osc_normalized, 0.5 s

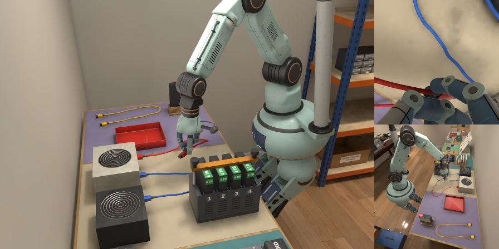R 403 220 96, 5 2 -100, 94 34 5, 14, tips 0 29 102, 1 -1 142, -16 -1 149. Base. Camera 602 1166 757, -18 -85 -49, -98 21 -2

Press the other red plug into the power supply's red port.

[0.483, 0.250, 0.067, -0.009, 0.068, -0.493, 0.78, 0.000, 0.000, 0.000, 0.000, 0.000, 0.000, 0.000, 0.000, 0.000, 0.000, 0.000, 0.000]
